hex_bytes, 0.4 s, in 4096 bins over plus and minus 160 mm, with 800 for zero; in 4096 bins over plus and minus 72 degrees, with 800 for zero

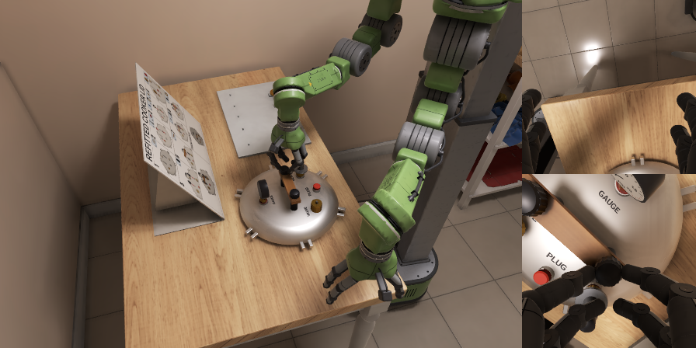R 53 840 854, 0 100 0, -87 0 50, 22, tips 18 -19 146, 18 19 146, -18 11 144, -18 -12 144. L 195 792 419, 0 100 1, -100 0 -7, 126, tips 18 74 147, 18 -74 147, -18 -74 147, -18 74 147. Base. Camera 1730, -2 72 70, 100 3 0

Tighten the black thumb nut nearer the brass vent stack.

82F7778068027F7C13F298008287F98007DE7FD8007F07F98008107F9800800800800800800000800800800800800800800800800800800800800800800
